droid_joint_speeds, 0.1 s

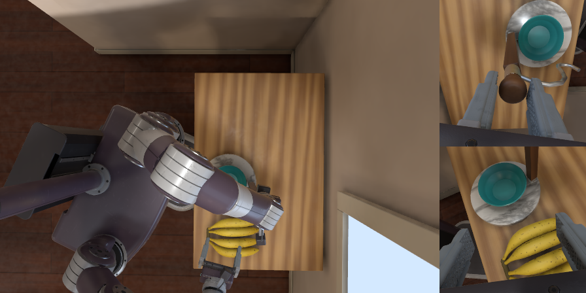R joints 2 44 9 117 67 46 14, 367 -52 1032, -14 67 -73, 98 19 -2, 94. L joints -7 9 21 113 0 39 110, 383 151 1140, -1 0 -100, -97 -23 1, 35. Torso joints 854. Base. Camera 245 255 2172, -2 -2 -100, 90 43 -3

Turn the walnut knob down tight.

[0.00, 0.00, 0.00, 0.00, 0.00, 0.00, 0.00, 0.00, 0.00, 0.00, 0.00, 0.00, 0.00, 0.00, 0.00, 1.00, 0.000, 0.000, 0.000, 0.00]
